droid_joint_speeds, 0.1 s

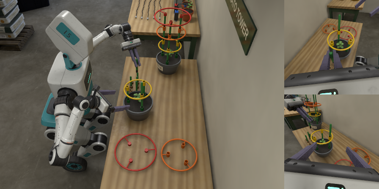R joints 16 76 37 138 -71 77 17, 368 -227 344, 65 56 -52, 63 -78 -5, 128. L joints 93 56 -58 112 -72 75 -2, 459 109 319, 32 -64 -69, -89 -45 0, 13. Torso joints 115. Base. Camera 507 -1111 1333, -1 68 -73, 100 1 -1

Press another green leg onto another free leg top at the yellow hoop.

[0.00, 0.01, -0.01, 0.00, 0.00, -0.01, 0.00, 0.00, 0.42, -0.70, -0.14, -0.09, -0.36, 0.08, 0.82, 1.00, 0.000, 0.000, 0.000, 0.00]
